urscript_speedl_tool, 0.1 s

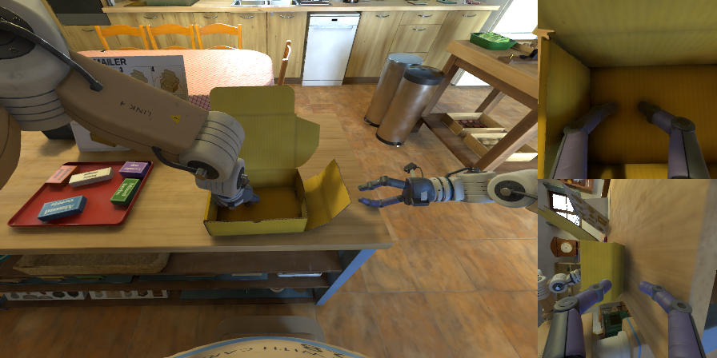R 257 434 330, -94 32 15, 33 95 2, 39, tips 0 -31 146, 0 24 146. L -86 463 323, -2 92 38, 100 0 6, 29, tips 0 23 145, 0 -23 146. Base. Head 0 48. Camera 482, 0 75 67, 100 0 0

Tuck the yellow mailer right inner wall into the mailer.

speedl(in_tool([-0.001, 0.007, 0.006, -0.03, 0.07, -0.01]), a=5) # right
rq_move(200) # right
set_thumb([0.000, 0.023, -0.007]) # right
set_index([0.000, 0.000, 0.000]) # right
speedl(in_tool([0.000, 0.000, 0.000, 0.00, 0.00, 0.00]), a=5) # left
rq_move(138) # left
set_thumb([0.000, 0.011, 0.000]) # left
set_index([0.000, -0.010, 0.000]) # left
set_base([0.000, 0.000, 0.00])
set_head([0.00, 0.00])
